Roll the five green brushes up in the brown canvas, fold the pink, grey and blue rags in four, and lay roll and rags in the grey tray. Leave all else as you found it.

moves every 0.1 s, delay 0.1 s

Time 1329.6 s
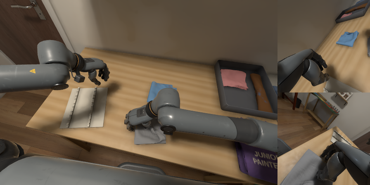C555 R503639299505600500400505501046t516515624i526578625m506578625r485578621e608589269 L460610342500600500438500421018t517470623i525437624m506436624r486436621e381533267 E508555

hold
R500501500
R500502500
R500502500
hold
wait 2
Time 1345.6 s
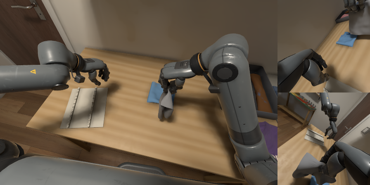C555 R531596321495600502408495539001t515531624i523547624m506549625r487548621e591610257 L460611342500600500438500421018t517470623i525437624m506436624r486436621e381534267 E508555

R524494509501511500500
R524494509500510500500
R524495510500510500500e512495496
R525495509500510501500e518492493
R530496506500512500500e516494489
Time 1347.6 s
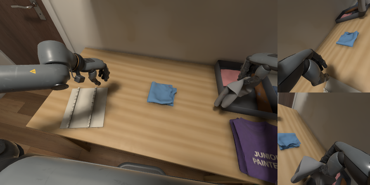C555 R603590328499600505482495598000t515531624i523547624m506549626r487548621e606605238 L460610342500600500438500421018t517470623i525437624m506436624r486436621e381534267 E508555

R531500499500511500500
R532500499499511500500
R532500499499512499500
R532500499499512499500
R532500499500512500500
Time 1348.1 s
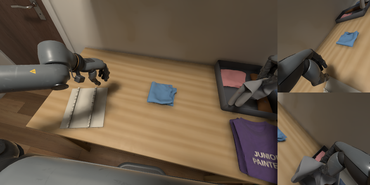C555 R621591327500600504504496600000t515531624i523546624m506549626r487548621e609603237 L460610342500600500438500421018t517470623i525437624m506436624r486436621e381534267 E508555

R529499499500511499500
R517500499499506499500
R506500500
hold
hold
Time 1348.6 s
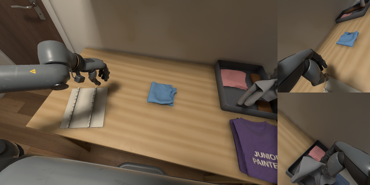C555 R629590327501600503514497599000t514531624i523546624m506549626r487548621e610602237 L460610342500600500438500421018t517470623i525437624m506436624r486436621e381534267 E508555

hold
hold
hold
hold
hold
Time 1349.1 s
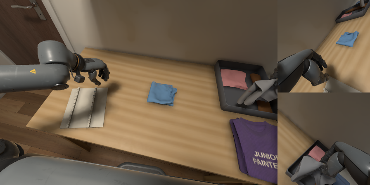C555 R629590327501600503514497599000t514531624i523546624m506549626r487548621e610602237 L460610342500600500438500421018t517470623i525437624m506436624r486436621e381534267 E508555

hold
hold
hold
hold
hold
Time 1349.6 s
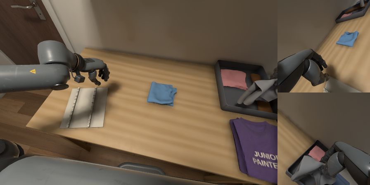C555 R629590327501600503514497599000t514531624i523546624m506549626r487548621e610602237 L460610342500600500438500421018t517470623i525437624m506436624r486436621e381534267 E508555

hold
hold
hold
hold
hold
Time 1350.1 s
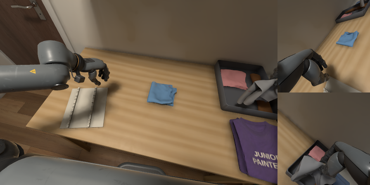C555 R629590327501600503514497599000t514531624i523546624m506549626r487548621e610602237 L460610342500600500438500421018t517470623i525437624m506436624r486436621e381534267 E508555

hold
R500502503500505500500
R501505507500509500500
R501507509500510500500
R500507509501510500500
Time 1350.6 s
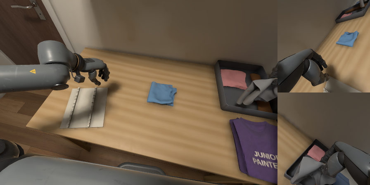C555 R629592330501600503525497597000t514531624i523546624m506549626r487548621e609603238 L460610342500600500438500421018t517470623i525437624m506436624r486436621e381534267 E508555

R500507508501509500500
R501507508500509500500
R501509505
R500513502
R500514500
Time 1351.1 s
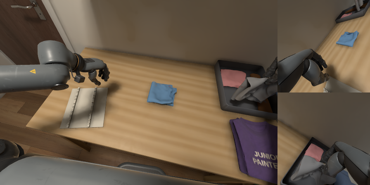C555 R629598333501600503536497593000t514531624i523546624m506549626r487548621e608604238 L460610342500600500438500421018t517470623i525437624m506436624r486436621e381534266 E508555

R500514500499500500500
R500514500
R500514501
R500514501
R500513501499500500500
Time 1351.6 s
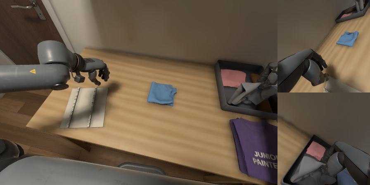C555 R629605333501600502536497593000t514531624i523546624m506549626r487548621e606606235 L460610342500600500438500421018t517470623i525437624m506436624r486436621e381534267 E508555

R501512502
R501510505
R501509507
R502509507499500500500
R502509506
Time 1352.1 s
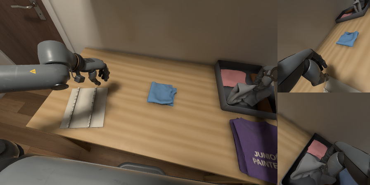C555 R630611336501600501536499593000t514531624i523546624m506549626r487548621e605607236 L460610342500600500438500421018t517470623i525437624m506436624r486436621e381534267 E508555

R502508506
R501508506499500501500
R501508507
R502507507
R502508506499500500500
